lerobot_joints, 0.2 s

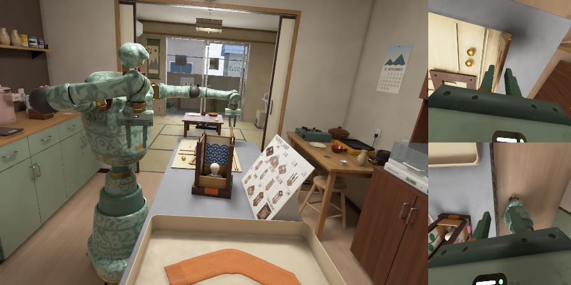R joints 117 75 -95 105 -128 130 43, 419 -418 1120, 0 0 -100, -86 -51 0, 40. L joints 96 61 -91 50 -122 105 66, 525 578 1001, 3 0 -100, 94 33 3, 23. Torso joints 343. Base. Camera 917 -1118 1405, -28 91 -30, 95 31 7
{"right_j1.pos": 117.0, "right_j2.pos": 75.1, "right_j3.pos": -94.5, "right_j4.pos": 104.8, "right_j5.pos": -127.7, "right_j6.pos": 129.7, "right_j7.pos": 42.9, "right_grip.pos": 37, "left_j1.pos": 95.6, "left_j2.pos": 60.5, "left_j3.pos": -91.2, "left_j4.pos": 50.4, "left_j5.pos": -121.6, "left_j6.pos": 104.6, "left_j7.pos": 66.4, "left_grip.pos": 21, "t1.pos": 342.9, "forward.pos": 0.0, "left.pos": 0.0, "turn_left.pos": 0.0}

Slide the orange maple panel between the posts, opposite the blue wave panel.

{"right_j1.pos": 117.0, "right_j2.pos": 75.1, "right_j3.pos": -94.5, "right_j4.pos": 104.8, "right_j5.pos": -127.7, "right_j6.pos": 129.7, "right_j7.pos": 42.9, "right_grip.pos": 37, "left_j1.pos": 95.7, "left_j2.pos": 60.5, "left_j3.pos": -91.3, "left_j4.pos": 50.3, "left_j5.pos": -121.6, "left_j6.pos": 104.7, "left_j7.pos": 65.8, "left_grip.pos": 0, "t1.pos": 342.9, "forward.pos": 0.0, "left.pos": 0.1, "turn_left.pos": 0.0}
